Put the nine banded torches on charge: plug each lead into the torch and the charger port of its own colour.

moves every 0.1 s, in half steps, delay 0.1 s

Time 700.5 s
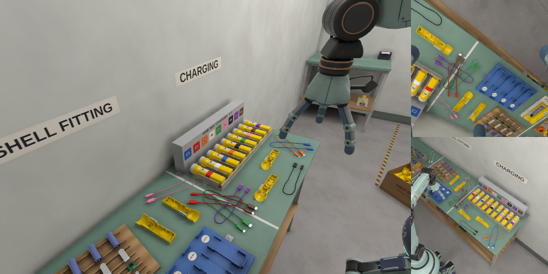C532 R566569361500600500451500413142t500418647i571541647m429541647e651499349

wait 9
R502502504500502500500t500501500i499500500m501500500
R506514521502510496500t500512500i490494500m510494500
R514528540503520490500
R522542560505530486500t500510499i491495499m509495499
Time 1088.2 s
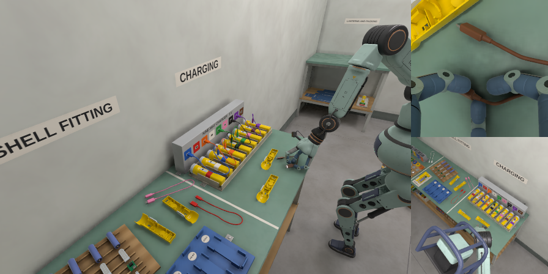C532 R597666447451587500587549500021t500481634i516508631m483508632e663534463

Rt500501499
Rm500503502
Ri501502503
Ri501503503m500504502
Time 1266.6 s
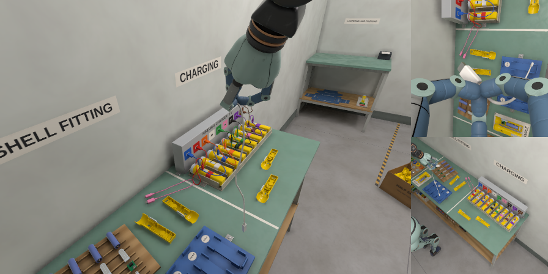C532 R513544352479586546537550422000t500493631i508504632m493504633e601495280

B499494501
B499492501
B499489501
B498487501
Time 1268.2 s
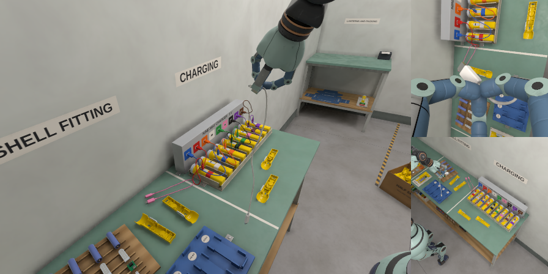C532 R532544376478586545538550422000t500493631i508504632m493504633e622495305

B496465503
B496464503
B496462503
B496461503
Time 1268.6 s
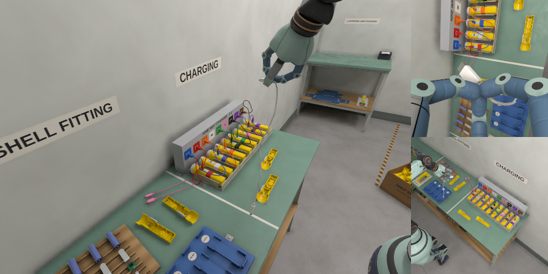C532 R541544387478586545539550423000t500493631i508504632m493504633e632495317

B496461504
B496461504
B496461504
B495461503
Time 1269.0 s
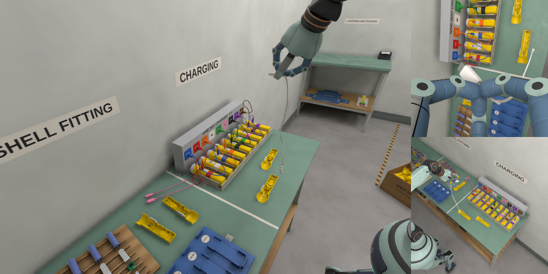C532 R553544402477586545540550423000t500493631i508504632m493504633e645495335

B495461503
B496460503
B496460504
B496461504
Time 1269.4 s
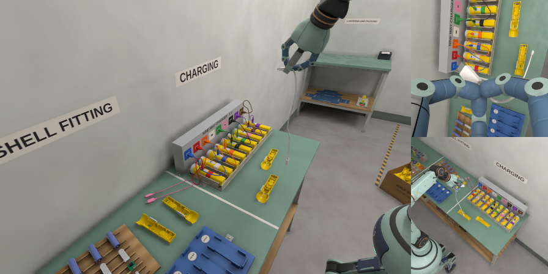C532 R563544415477586545541550424000t500493631i508504632m493504633e656495349

B496462503
B496462503
B496462503
B496463504
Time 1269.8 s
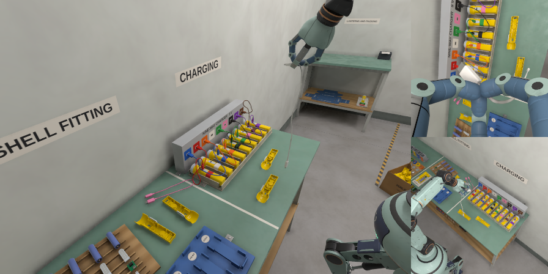C532 R571544426476586544541550424000t500493631i508504632m493504633e663495359

B496465503
B496466503
B496467503
B496469503
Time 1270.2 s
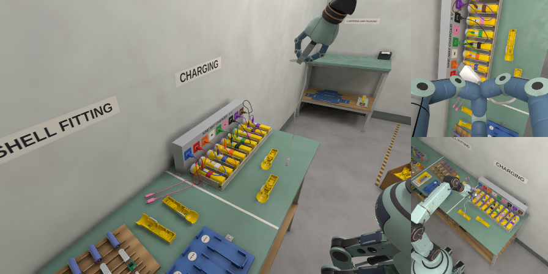C532 R580544438476586544542550424000t500493631i508504632m493504633e673495372

B497470503
B497472502
B497474502
B497475502
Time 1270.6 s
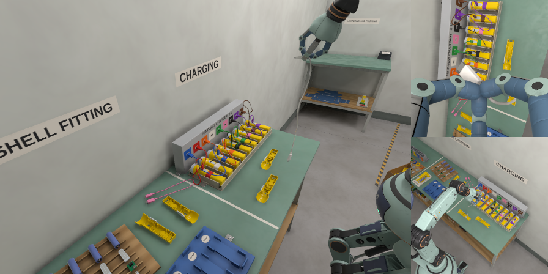C532 R587544448475586544543550425000t500493631i508504632m493504633e681495383

B498476502
B498479502
B498481502
B498483502
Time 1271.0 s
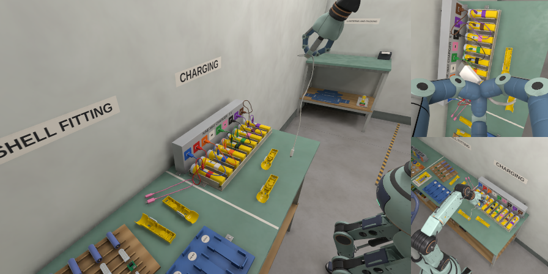C532 R593544457475586544543550425000t500493631i508504632m493504633e687495391

B498485501
B498487501
B499489501
B499492501
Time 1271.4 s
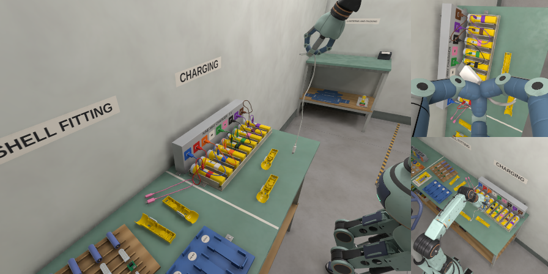C532 R597544462475586543543550425000t500493631i508504632m493504633e691495397

B499494501
hold
B500499500
hold
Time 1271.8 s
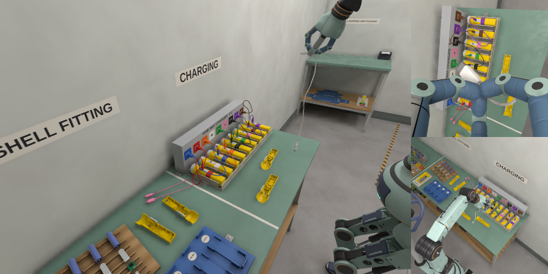C532 R598544464475586543544550425000t500493631i508504632m493504633e692495399

hold
hold
hold
hold
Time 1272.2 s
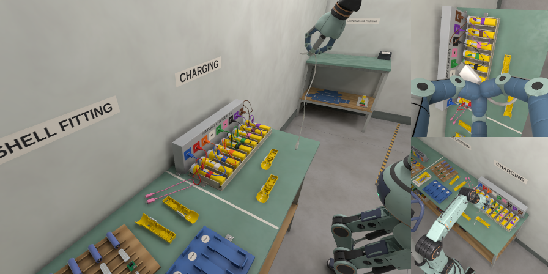C532 R598544464475586543544550425000t500493631i508504632m493504633e692495399

hold
hold
hold
hold
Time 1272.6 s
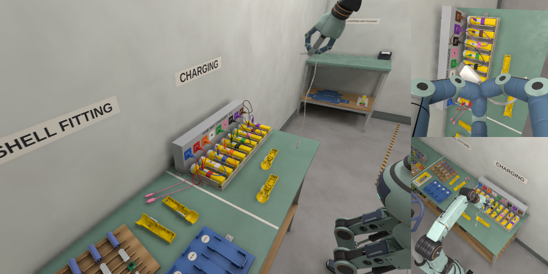C532 R598544464475586543544550425000t500493631i508504632m493504633e692495399

hold
hold
hold
hold
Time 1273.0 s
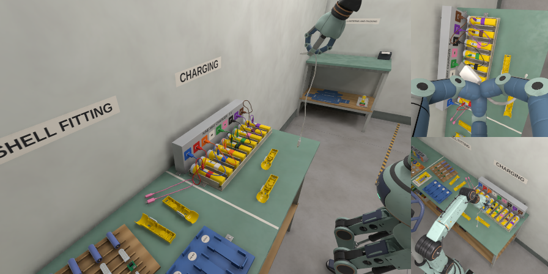C532 R598544464475586543544550425000t500493631i508504632m493504633e692495399

hold
hold
hold
hold
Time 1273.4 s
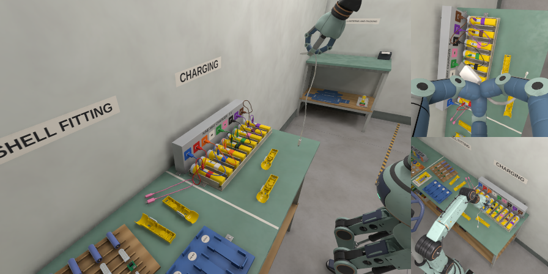C532 R598544464475586543544550425000t500493631i508504632m493504633e692495399

hold
hold
hold
hold
